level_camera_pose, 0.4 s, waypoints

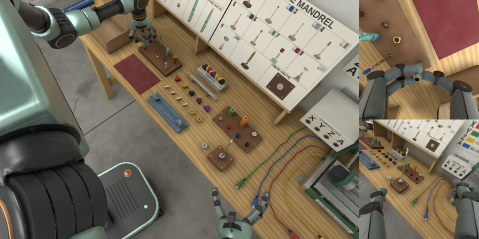R 208 732 115, 34 36 87, 90 -39 -19, 126, tips 0 -75 146, 12 74 147, -12 74 147. L -130 854 822, 3 100 4, -98 4 -18, 5, tips 0 12 130, 12 -10 130, -12 -10 131. Base. Camera 927, 4 90 44, 100 -4 0
R552683279534536587590461481126t500500500i500500500m500500500 L467714455503600504402504482005t500500500i500500500m500500500 B500500500

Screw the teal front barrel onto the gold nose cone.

L468714455501600507432506427000t500499499i500503498m500503498
